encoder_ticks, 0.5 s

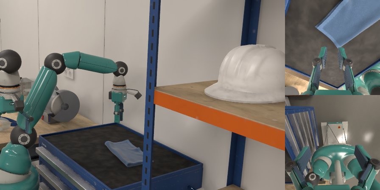R joints -42 36 56 -15 102 41, 437 31 1195, 0 0 -100, 0 -100 0, 96. L joints 72 -1 84 -6 77 -36, 157 613 1095, 0 0 -100, 58 -82 0, 26. Torso joints 530. Camera 1561 -313 1597, -78 59 -22, 59 80 4
1566,2455,2684,1877,3206,2516,96,2865,2038,3006,1975,2929,1636,26,530

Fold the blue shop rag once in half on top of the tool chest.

1566,2454,2685,1878,3205,2515,96,2828,1969,3069,1965,2944,1672,26,530
